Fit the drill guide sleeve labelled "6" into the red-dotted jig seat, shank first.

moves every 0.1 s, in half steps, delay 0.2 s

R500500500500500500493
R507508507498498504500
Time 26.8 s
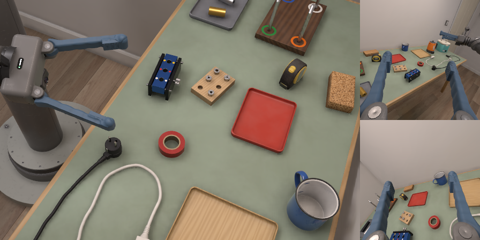C555 R486614351599507492490533406124e344643356 L477612484539507408408495461124e404671570

R518524520496492508485
R533542536492486513500
R546558551488482518478
R555570565484478523500
R562582572483474525493e570472439
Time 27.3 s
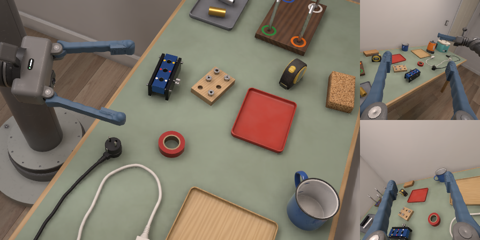C555 R489619355599512497494529405104e346641353 L477612484539507408408495461124e404671570

R565588577481472529500
R567590580481472529492
R567590580481472529500
R567592580481472529493e621438437
R564586575481472529500e628432444
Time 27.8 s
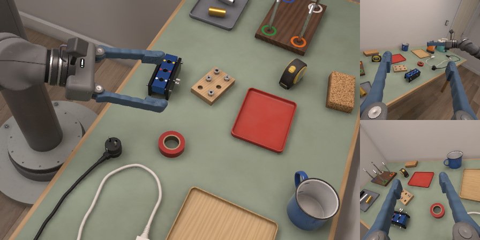C555 R505639373593533514510515402087e366633338 L477612484539507408408495461124e404671570

R560580569482474527500
R555576562483476525492e623446472
R550572558485478524500e613478493
R550570558484478523493e604514513
R550568558485478522500e599538530
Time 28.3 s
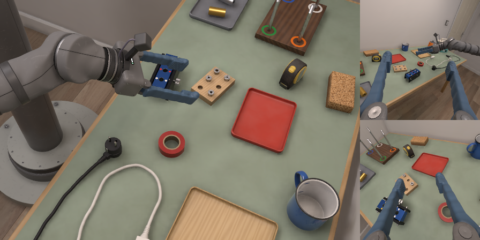C555 R517655387582551524525506403072e388623330 L477612484539507408408495461124e404671570

R551568560485476522492e597552542
R547562557487478520500
R540554553489480519493
R531542544491484515500
R525532534493488512500
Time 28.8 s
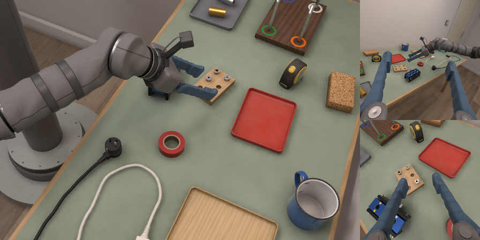C555 R528670399568566530539501408052e409631336 L477612484539507408408495461124e404671570

R517522522494494506500
hold
R504504502498500501500
hold
hold
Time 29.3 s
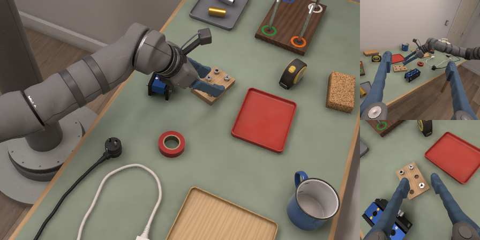C555 R532676404562572531545500411050e420636343 L477612484539507408408495461124e404671570

R501500502500500500474
R504506502
R507514503
R508522504
R509526503
R508526504
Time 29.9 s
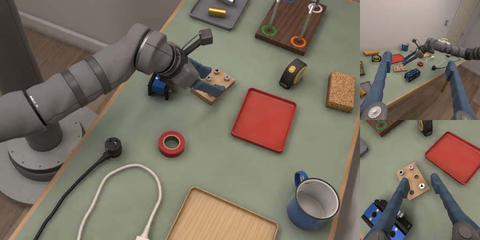C555 R533676405562572531545500411045e420636343 L477612484539507408408495461124e404671570

R507524503
R504522502
R502520499
R500518500
R500514500
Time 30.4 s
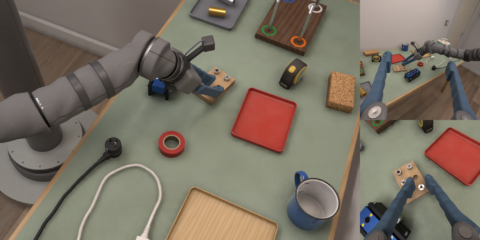C555 R534682405562572531545500411024e421639345 L477612484539507408408495461124e404671570

hold
R500504500
hold
R500500500500500500484
hold
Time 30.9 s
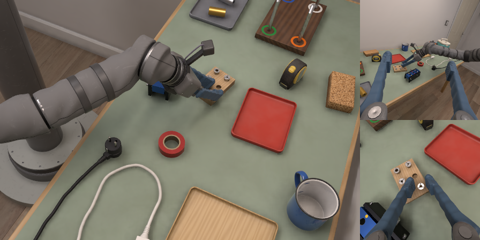C555 R534684405562572531545500411024e420640346 L477612484539507408408495461124e404671570

hold
hold
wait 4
R500496500
R500490500
R500480500
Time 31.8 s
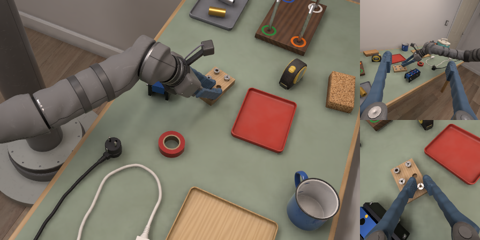C555 R534684405562572531545500411015e420640346 L477612484539507408408495461124e404671570

R500472500
R500462500e506488494
R496452501e504486492
R481444508
R463444517
